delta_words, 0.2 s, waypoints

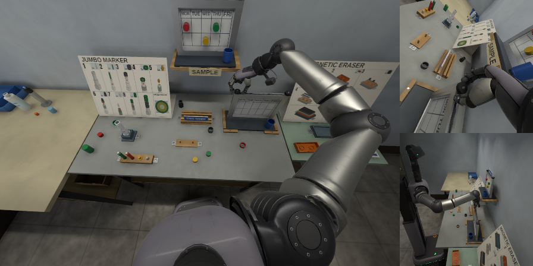R 166 406 460, 2 100 -1, -93 2 37, 31, tips 13 18 104, 20 61 105, 5 61 106, -8 34 55. Base. Head -12 59. Camera 1411, 0 86 52, 100 0 0

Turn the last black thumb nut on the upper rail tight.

R left 2 up 1 away 1 ccw 36 tipleft 1 close 10t500505500i500495500m500494500r500500500 B500500500
